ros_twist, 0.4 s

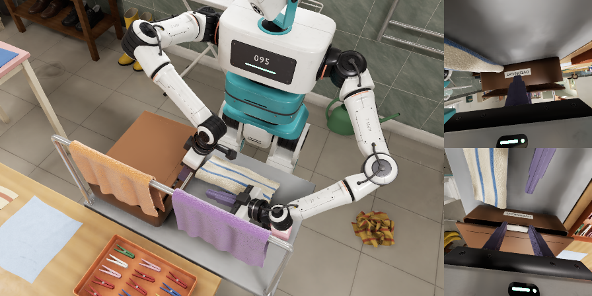R 426 -109 137, 0 -33 -94, 100 -1 0, 60. L 443 -15 75, -10 -92 -37, 99 -11 0, 0. Base. Camera 950 232 1066, -56 -24 -79, -44 90 4

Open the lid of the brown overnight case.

right_twist: {linear: {x: 0.000, y: -0.030, z: 0.136}, angular: {x: 0.06, y: 0.00, z: 0.00}}
right_gripper: {position: 0.054}
left_twist: {linear: {x: 0.000, y: 0.000, z: 0.000}, angular: {x: 0.00, y: 0.00, z: 0.00}}
left_gripper: {position: 0.000}
cmd_vel: {linear: {x: 0.000, y: 0.000}, angular: {z: 0.000}}
